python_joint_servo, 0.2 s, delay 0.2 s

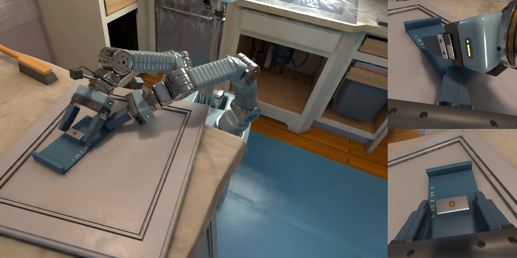R joints -56 55 -108 61 59 58 162, 691 -221 962, 81 -15 -56, -19 -98 0, 72. L joints -44 35 -15 60 24 38 143, 622 -163 954, 55 -72 -42, -80 -60 0, 0. Torso joints 240. Camera 1092 178 1481, -70 -15 -70, -28 96 8
right.servo_j([-0.972, 0.955, -1.878, 1.064, 1.031, 1.013, 2.831])
right.gripper.move(0.072)
left.servo_j([-0.765, 0.606, -0.254, 1.043, 0.427, 0.669, 2.494])
left.gripper.move(0.000)
torso.move(0.240)

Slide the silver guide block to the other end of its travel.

right.servo_j([-0.970, 0.950, -1.883, 1.046, 1.024, 1.025, 2.841])
left.servo_j([-0.775, 0.608, -0.270, 1.020, 0.411, 0.707, 2.516])
